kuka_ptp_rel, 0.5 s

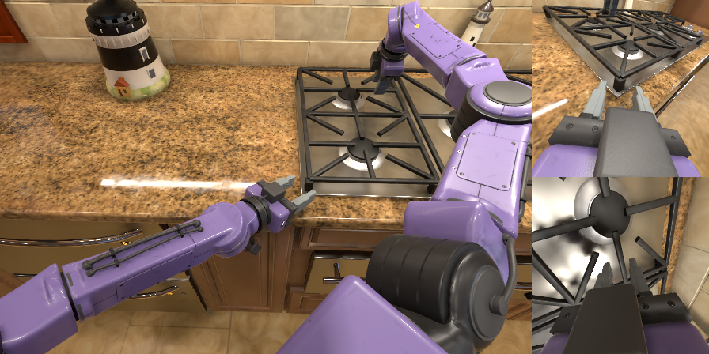R joints 134 82 40 51 66 83 80, 428 -804 70, 19 -29 -94, 66 -67 34, 32. L joints 84 -15 71 79 -3 6 -91, 341 -374 39, 1 -95 -31, -100 -1 0, 48. Torso joints 744. Camera 107 -54 542, 47 -44 -76, -69 -73 0

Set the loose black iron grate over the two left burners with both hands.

R: PTP_REL {A1 13.35, A2 9.06, A3 10.45, A4 14.70, A5 -29.37, A6 26.90, A7 -9.06}
R: GRIP(94.0)
L: PTP_REL {A1 10.85, A2 10.93, A3 2.22, A4 18.07, A5 8.56, A6 4.79, A7 -3.96}
L: GRIP(93.7)
SET_torso({t1 1.3})
